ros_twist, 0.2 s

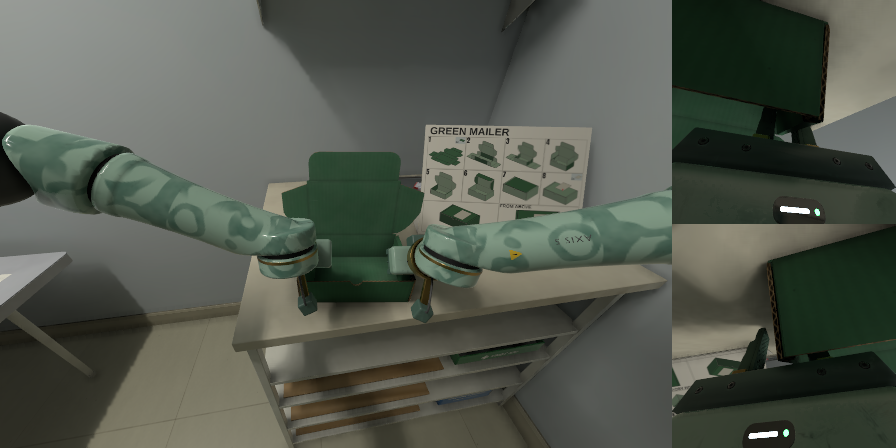R 616 -102 860, 67 8 -74, -12 99 -1, 45. L 599 111 871, 67 7 -74, -11 99 -1, 20. Base. Head 6 34. Camera 239 10 1212, 82 9 -56, 11 -99 0

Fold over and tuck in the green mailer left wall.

right_twist: {linear: {x: 0.000, y: 0.000, z: 0.000}, angular: {x: 0.00, y: 0.00, z: 0.00}}
right_gripper: {position: 0.045}
left_twist: {linear: {x: 0.001, y: 0.000, z: -0.002}, angular: {x: 0.03, y: 0.00, z: 0.00}}
left_gripper: {position: 0.008}
cmd_vel: {linear: {x: 0.000, y: 0.000}, angular: {z: 0.00}}
head: {pan: 0.00, tilt: 0.00}
